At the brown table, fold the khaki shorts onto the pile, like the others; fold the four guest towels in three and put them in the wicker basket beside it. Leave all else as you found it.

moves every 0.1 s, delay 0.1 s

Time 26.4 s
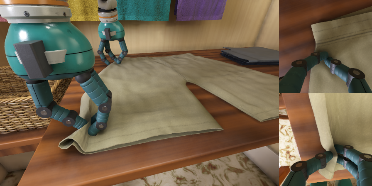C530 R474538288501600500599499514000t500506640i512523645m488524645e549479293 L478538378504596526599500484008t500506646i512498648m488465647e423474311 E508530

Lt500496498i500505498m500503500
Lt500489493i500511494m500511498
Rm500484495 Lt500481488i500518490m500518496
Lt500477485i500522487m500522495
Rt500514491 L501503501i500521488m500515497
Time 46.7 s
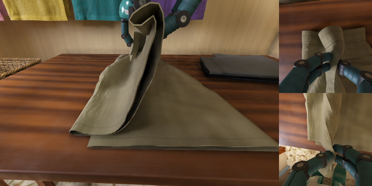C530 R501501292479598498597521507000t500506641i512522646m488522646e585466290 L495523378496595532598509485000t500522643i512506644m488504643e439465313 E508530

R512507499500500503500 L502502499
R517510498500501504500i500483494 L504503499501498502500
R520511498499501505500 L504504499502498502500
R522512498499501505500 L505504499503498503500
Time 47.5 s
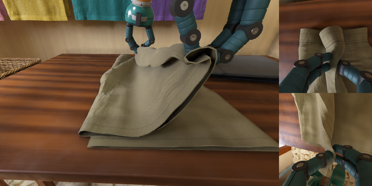C530 R517510290466594498594534505000t500506641i512522646m488522646e605475278 L498526376488592536598516491000t500522643i512505644m488504643e444466313 E508530

R521516498499501506500 L506505499503496504500
R517516498500501506500 L506506498503496504500
R515516499500501505500 L506506498503497504500
R513516499499500505500i500483494 L506505499502497504500
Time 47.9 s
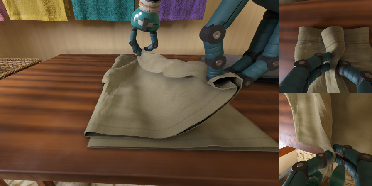C530 R524516289458591498591542504000t500506641i512522646m488522646e617481266 L500528376481590539598522497000t500522643i512505644m488504643e449468313 E508530

R512518499500500506500 L506505499502497504500
R512519499500501506500 L506505499502497503500
R511519499500501506500 L505505498502498503500
R510518499500501505500 L504505499502498503500
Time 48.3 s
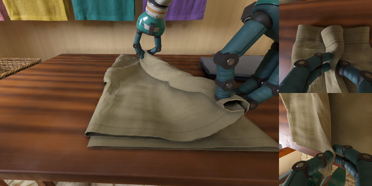C530 R530525289449586498586551503000t500506641i512522646m488521646e624485256 L503531375474588541596527502000t500522643i512505644m488504643e455469312 E508530

R508517499500501505500 L504504499502498502500
R507514499500500504500 L504503500501498502500
R505510499500500503500 L502502500
R503505500 L501502500
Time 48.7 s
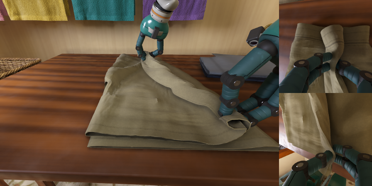C530 R532531289444583499583556502000t500506641i512522646m488521646e627488248 L505532375470586542595530505000t500522643i512505644m488504643e460470311 E508530

L500501500
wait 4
Rt500511492i500485495m500486495 L500500500t500483494i500508495m500508495
Rt500492500i500494498m500494498 Lt500492498i500491500m500491500
Rt500476503i500502500m500502500 Lt500502502i500474503m500477503
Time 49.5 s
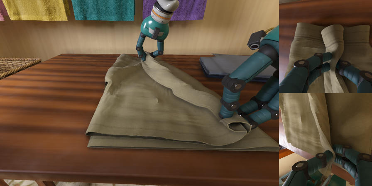C530 R533532289443582499582557502000t500506641i512522646m488521646e628488247 L505533375470586542595531505000t500522643i512505644m488504643e460470311 E508530

Rt500471504i500506501m500506501 Lt500506502i500477502m500472503
Rt500471503i500508502m500508502 Lt500510503i500476502m500474503
Rt500484501i500505501 Lt500505501m500486501
Rt500494500
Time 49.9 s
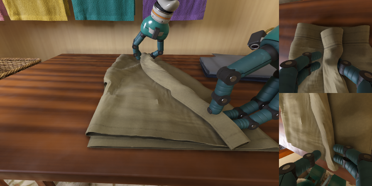C530 R533532289443582499582557502029t500478645i512525646m488525646e628488247 L505533375470586542595531505029t500526645i512482646m488479646e460470311 E508530

Li500497500m500499500
hold
R501500500 L501500500
hold
R501499500 L501499500
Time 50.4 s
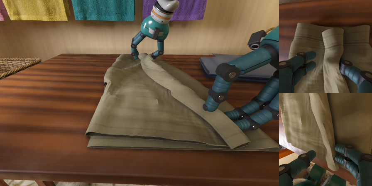C530 R533532289443582499582557502038t500472645i512527647m488527647e628488247 L505533375470586542595531505037t500527646i512473647m488473647e461470310 E508530

R502499500 L502499500
R504499500 L504499500
R506500500500500498500 L507499500500500499500
R509499499500500497500 L510499500501500497500
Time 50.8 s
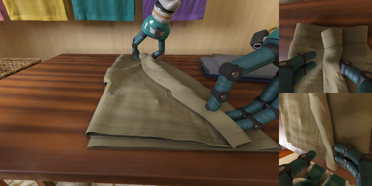C530 R534532289443582499582557502038t500472645i512527647m488527647e629488246 L506532375470586542595531505037t500527646i512473647m488473647e462470310 E508530

R512499499500500496500 L513500499501501496500
R514500499500500495500 L515500499500501495500
R515499499500500494500 L516499500500500495500
R516499500500501493500 L517499500500500494500
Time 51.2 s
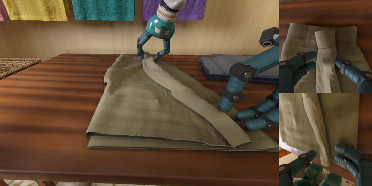C530 R539531289448585499585552502038t500472645i512527647m488527647e630485244 L511532374475587543597525505037t500527646i512473647m488473647e464470310 E508530

R517499499500501493500 L519499499501501494500
R517499499500500493500 L518499499501501494500
R516499499500500493500 L517498500500501494500
R515500500500500493500 L516499500500501494500
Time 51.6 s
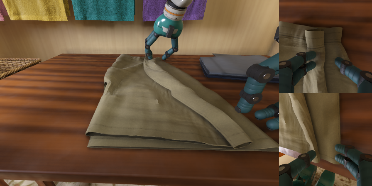C530 R546531288456590499590544501038t500472645i512527647m488527647e631480243 L518532374482588543598518504037t500527646i512473647m488473647e467471308 E508530

R514499500500500493500 L515499499501501494500
R513499500500501494500 L513498499501501495500
R511499500500501495500 L511498499500501495500
R509498500500500495500 L508497499500501496500
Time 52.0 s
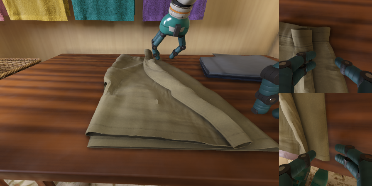C530 R552531288465594500594535501038t500472645i512527647m488527647e632477242 L525531374490589544600509503037t500527646i512473647m488473647e469471308 E508530

R506495500500500496500 L505495498500501497500
R505491501500501496500 L504490498500501497500
R505487501500501496500 L505486497500501496500
R504484502500500496500 L505484497500501496500
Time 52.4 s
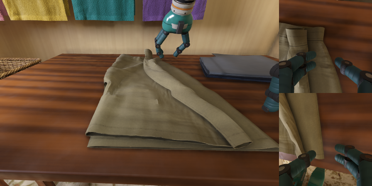C530 R556529288472596500596528500038t500472645i512527647m488527647e632475243 L529529373496590544600503502037t500527646i512473647m488473647e468470308 E508530

R504483502500500497500 L504484496500501497500
R504483501500501497500 L503484497500501498500
R503485501 L502486497500501498500
R502488501500500498500 L502488498
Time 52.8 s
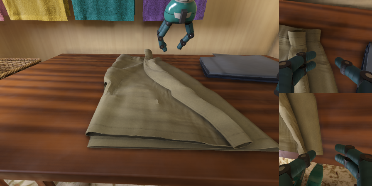C530 R558522289477597500597523499038t500472645i512527647m488527647e632471244 L531522372501590544600498500037t500527646i512473647m488473647e465467310 E508530

R502493501 L501493499500501499500
L501497499
R500499500
hold
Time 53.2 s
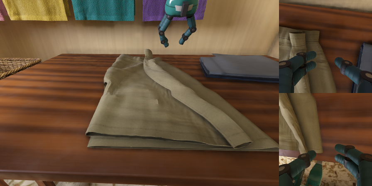C530 R559518289479598500598521499038t500472645i512527647m488527647e632470245 L531518371503590544600497499037t500527646i512473647m488473647e464465310 E508530

Rt500499500i500501500m500501500 Lt500501500i500499500
R497501501499500499500t500490500i500510500m500510500 L498501499t500509500i500491500m500491500
R492502502499499497500t500488500i500512500m500512500 L495501498499499499500t500512500i500488500m500489500
R487502504499498496500i500510500m500510500 L491502497498498497500m500490500
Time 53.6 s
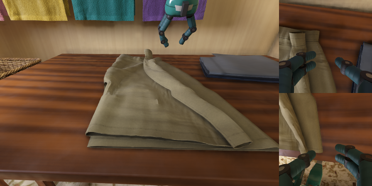C530 R559518289479598500598521499042t500470645i512529647m488529647e631470246 L531518371504590544600497499041t500529646i512472647m488472647e463465310 E508530

R483502505499498494500e484506528 L489502496498498496500
R480503506499498493500 L487502494498498496500
R478503507499497493500 L486502494498498496500
R476503507498497492500 L485502494498497495500
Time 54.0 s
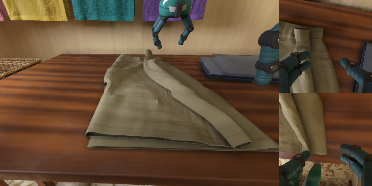C530 R552520291488599498599512502061t500461645i512538647m488538647e625473258 L527519369507591542600492502060t500539646i512462646m488462647e456466312 E508530

R475503507498497491500 L484502493498497495500
R474504507499497492500e467499533 L483503493498497495500
R474504507499497492500e468491530 L483503493498497495500
R476504507499497492500e468487527 L484503493498498495500
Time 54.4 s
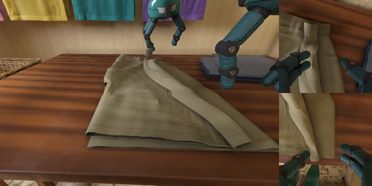C530 R542521294500600495600501506061t500460645i512538647m488538647e612475273 L520520366512591540599485506061t500539646i512462646m488462647e445468313 E508530

R477504507499497492500e469485524 L485503494498498495500
R479505506500498493500e471485520 L487504494498498496500
R482505505500498494500e474485516 L488504494499498496500
R486505504500498495500e478489512 L491504495499498497500
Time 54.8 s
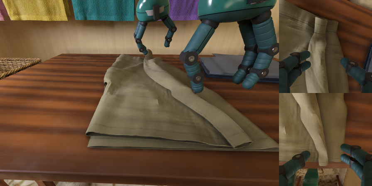C530 R532523297512599493599489510061t500460645i512538647m488538647e598469284 L514522363517591538597478510061t500539646i512462646m488462647e435470313 E508530

R489506503500499497500e484497508 L493505496499499498500
R493507502500500498500 L495505497
R496507501 L498506498500500499500
R499509500 L500508498
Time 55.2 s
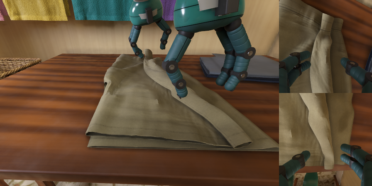C530 R527526298518598493598483512061t500460645i512538647m488538647e590467288 L510524361519591537596475512061t500539646i512462646m488462647e430471312 E508530

R501512500 L500512498
R501514500 L501515499
R501515500 L501515499
R501513500 L501513499
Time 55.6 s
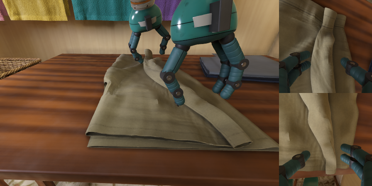C530 R527530298518598493598483512061t500460645i512538647m488538647e590470288 L510528361520591537596474512061t500539646i512462646m488462647e429474312 E508530

R501510500 L501511499
R500507500 L500508500
R500503500 L500503500
hold
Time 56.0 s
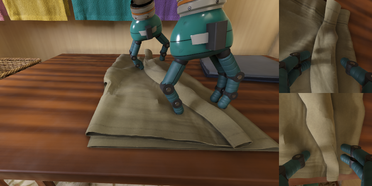C530 R527535298518598493598483512061t500460645i512538647m488538647e590472288 L511533360520591537596474512061t500539646i512462646m488462647e430476311 E508530

hold
R501500500
R503500500t500500501 L503500501
R506500501 L506500501
R509500502 L510500502
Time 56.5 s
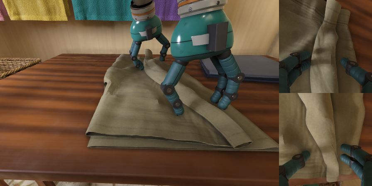C530 R528535298518598493598483512061t500460645i512538647m488538647e591472287 L511533360520591537596474512061t500539646i512462646m488462647e430476312 E508530

R511500502t500501500 L512500502
R513501501499499499500 L513500502499499500500
R514501501 L514500502
R515500502500500500500t500501500 L515499502500500500500
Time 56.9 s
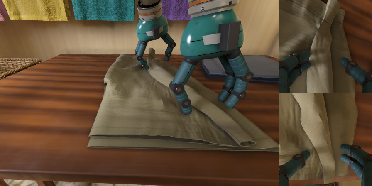C530 R532535299518598493598483513061t500460646i512538647m488538647e594472286 L516533361519591537596474513061t500539646i512462646m488462647e435477312 E508530

R515500503 L515499502
R516500502 L516500503
R515500502t500502500 L516500503
R515500502 L515500502
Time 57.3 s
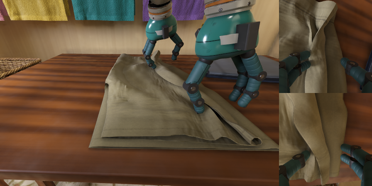C530 R538535300518598493598483513061t500460646i512538647m488538647e600471283 L522533362519591537596474513061t500539646i512462646m488462647e442477312 E508530

R514500502t500502499 L514500502
R512500502 L513500502
R511501502 L511499502
R509501501 L509500502
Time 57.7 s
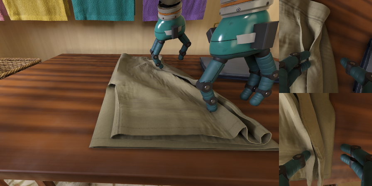C530 R545535301518598493598483512060t500461645i512538647m488538647e604470280 L529533363519591537596474513061t500539646i512462646m488462647e449476312 E508530

R507500500 L507500501
hold
L501500500
Rt500500501
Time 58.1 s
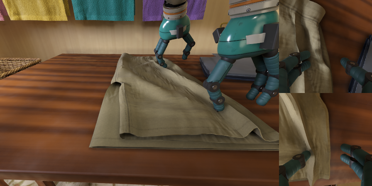C530 R547535301518598493598483512060t500461645i512538647m488538647e607470278 L531533364519591537596474513061t500539646i512462646m488462647e452476311 E508530

hold
hold
R500500501500499500500
L500499500
R497500500 L500497500
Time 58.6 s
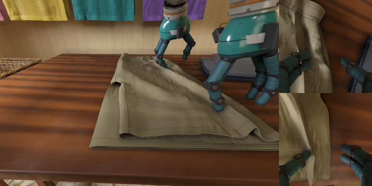C530 R547535301518598493598483513060t500461646i512538647m488538647e607470278 L532533364519591537596474513061t500539646i512462646m488462647e452476311 E508530

R494500499 L500493500
R492500498t500499500 L499491500
R491501498t500499499 L499489500
R490501498 L499488500
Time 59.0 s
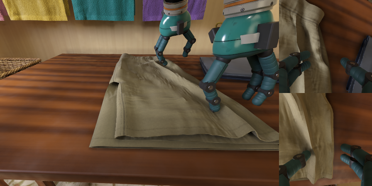C530 R545535301518598493598483513060t500461646i512538647m488538647e605470279 L531531364519591537596474513061t500539646i512462646m488462647e452475312 E508530

R489500499 L499488500
R489500499 L499489500
R489500498 L498490500
R489500498 L495490500
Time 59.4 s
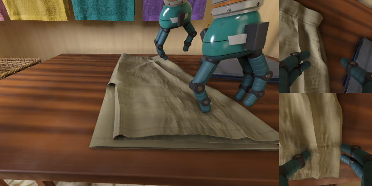C530 R540535300518598493598483513061t500461645i512538647m488538647e601471282 L531525364519591537596474513061t500539646i512462646m488462647e451472312 E508530

R490500498 L492490500
R492500498t500499501 L490490501
R494500499 L488490501
R496497499 L487490501
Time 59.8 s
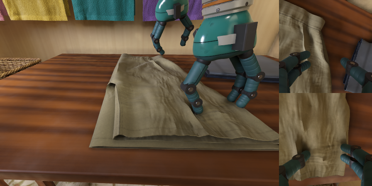C530 R536535299518598493598483513061t500461645i512538647m488538647e598472283 L527521364519591537596474513061t500539646i512462646m488462647e448470313 E508530

R497492499 L486491502500500499500
R497485499 L486492501
R498479499 L488493500
R499478499t500501500 L490494501
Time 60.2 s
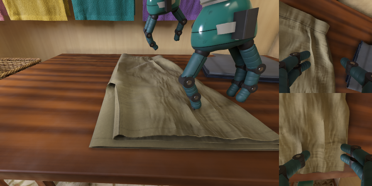C530 R535530299518598493598483513061t500460646i512538647m488538647e597470284 L522517364520591537596473513061t500539646i512462646m488462647e442469313 E508530

R500483500e499487501 L493495501
R499491500
hold
R500500500
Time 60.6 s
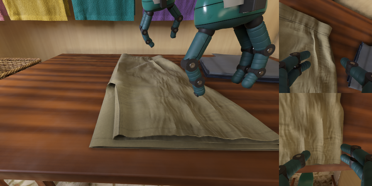C530 R535524299518598493598483513061t500460646i512538647m488538647e597465285 L519515365520591537596473513061t500539646i512462646m488462647e439468313 E508530

hold
R500500500500501500500t500495500i500505500m500505500 L500500499500501501500t500505500i500495500m500495500
R501500502501503500500t500487500i500513500m500513500 L498501498500503502500t500513500i500487500m500486500
R501499503502506501500t500486500i500514500m500514500 L497501496500505502500t500514500i500486500m500486500
R502499504502508501500 L496502495500507503500
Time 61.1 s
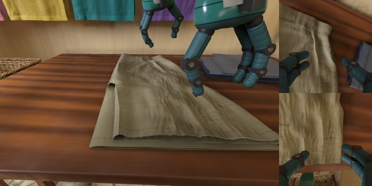C530 R535524299518598493598483512065t500458646i512540647m488540647e597465285 L519515364520591537596474512065t500542646i512460647m488460647e439467313 E508530

R502499504502509501500 L495502494500509504500
R503499505502510501500 L494502494499510505500
R503499505502511502500 L494502493499510505500
R503499506502513502500 L495502492499511505500
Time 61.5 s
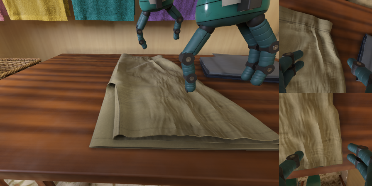C530 R536524301516599494599484498089t500446646i512553647m488553647e599465284 L517516362519592534598480499089t500554646i512447647m488448647e437467313 E508530

R503498506502514502500 L494502491500512505500
R503498507502514502500 L493502491500513505500
R503498507503514502500 L493503490499514506500
R503498507503514502500 L493503490499515506500
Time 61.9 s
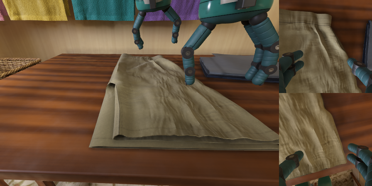C530 R537523304511599494597488477090t500446646i512553647m488553647e601465282 L514517358518594530597488481090t500554646i512447647m488448647e434466313 E508530

R503498507502515502500 L492502490499515506500
R503499508502515502500 L491503490499515506500
R502499508502515502500 L492503489498516506500
R502499507502515501500 L492503488498517506500
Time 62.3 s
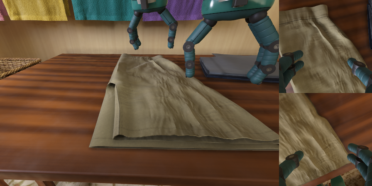C530 R538522307507600496590491456090t500446646i512553647m488553647e603465281 L510518353516596525591496460090t500554646i512447647m488448647e432466313 E508530

R502499507501515501500 L491503489499517506500
R501500507501514501500 L491503489499517505500
R500500508501514501500 L492503488498517505500
R500500508502513501500 L492503488498517505500
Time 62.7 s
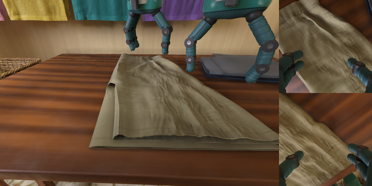C530 R539522310505600496578494437090t500446646i512553647m488553647e604466280 L507519348513597520578502438090t500554646i512447647m488448647e429465312 E508530

R499500508502513501500 L491503489498516505500
R499500508501514500500 L491504489498516505500
R498501509501515500500 L492504489498517505500
R498501510501515500500 L492503489498516504500
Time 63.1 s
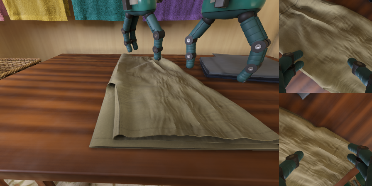C530 R538522314503600497563496423090t500446646i512553647m488553647e603466281 L503521343510599514560505420090t500554646i512447647m488448647e426465312 E508530

R498502510501516500500 L492503489498516504500
R498501510502516500500e497498502 L492503489498515504500
R498502510502515501500e497498502 L493503490498515504500
R498502510501515501500 L493502490497514503500
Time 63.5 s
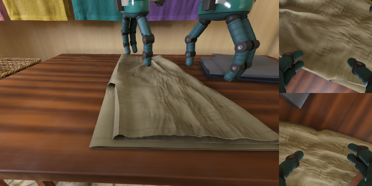C530 R537523318502600498543497410090t500446646i512553647m488553647e602466282 L499522338507599509539506408090t500554646i512447647m488448647e424465311 E508530

R497502510501515500500 L493503491497514503500
R497501510501515500500 L493502492498513503500
R498502509501514500500 L494502492498512502500
R498502509501513501500 L495502492498511502500
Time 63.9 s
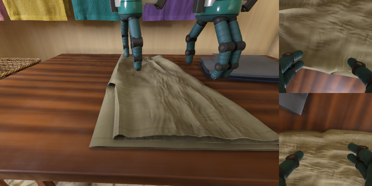C530 R536523322501600499522499402090t500446646i512553647m488553647e600466283 L496523334503600505518504402090t500554646i512447647m488448647e422465311 E508530

R497502508501511501500 L496502493498510502500
R498501507501510500500 L496502494498509502500
R499501506500509500500 L496502494499508502500
R499501505500508500500 L496501495499506501500
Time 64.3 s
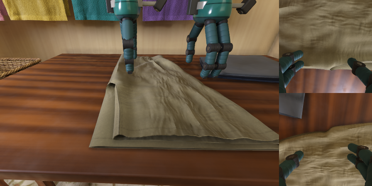C530 R535524326500600500504500400090t500446646i512553647m488553647e598467284 L494524331501600501503501400090t500554646i512447647m488448647e421465311 E508530

R499501504501506500500 L497501497499504501500
R499500502 L499500499499503500500
L500500500500501500500
L500500500
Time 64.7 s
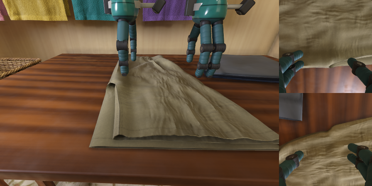C530 R535525328500600501495501400090t500446646i512553647m488553647e597467285 L493525330500600500495500400090t500554646i512447647m488448647e421465311 E508530

hold
R500501500 L500501500
R500504500 L500503500
R500507500 L500507500
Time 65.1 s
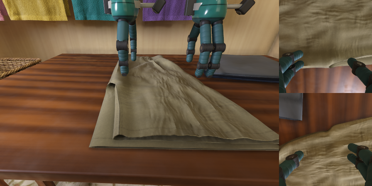C530 R535524328500600501495501400090t500446646i512553647m488553647e597467285 L493525330500600500495500400090t500554646i512447647m488448647e421465311 E508530

R500510500 L500510500
R500512500 L500512500
R500513500499500501500 L500513500
R500513500 L500513500
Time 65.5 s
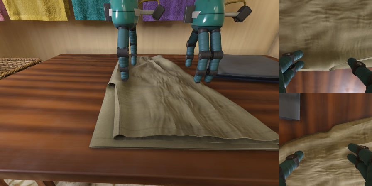C530 R535529328500600501495501400090t500446646i512553647m488553647e597470285 L493528330500600500495500400090t500554646i512447647m488448647e421467311 E508530

R500513500 L500513500
R500512499 L501511500
R500509499 L500509500
R500507500 L500507500
